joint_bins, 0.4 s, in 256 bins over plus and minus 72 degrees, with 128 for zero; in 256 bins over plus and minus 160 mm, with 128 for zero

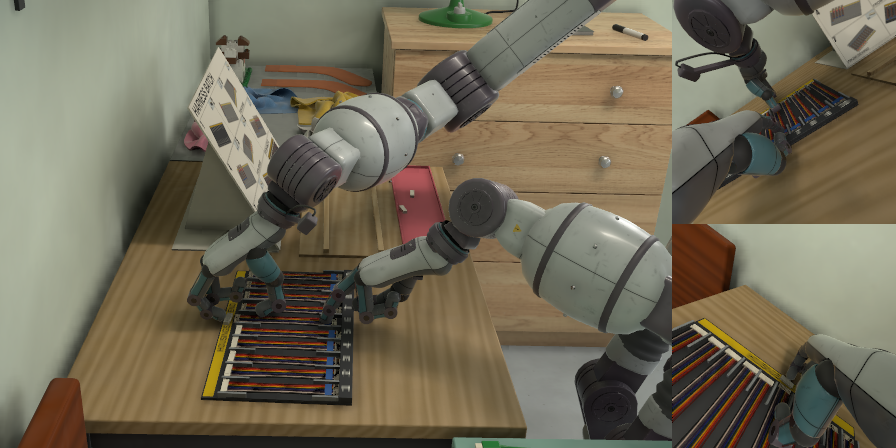R joints 56 11 -65 78 17 -72 57, 720 109 7, -9 0 -100, 99 6 -9, 26, tips 24 26 133, 25 90 135, 9 54 93. L joints 8 28 -28 121 -2 -69 39, 507 139 9, 7 -1 -100, -100 1 -7, 0, tips 44 -96 117, 41 -143 146, 7 -50 81. Torso joints 543. Base. Camera 594 1237 697, -1 -91 -42, -100 0 3

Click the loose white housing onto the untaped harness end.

126 131 125 134 122 129 134 56 128 128 128 128 128 128 128 128 128 129 129 127 128 128 128 129 0 128 128 128 128 132 130 128 128 128 128 128 128 128
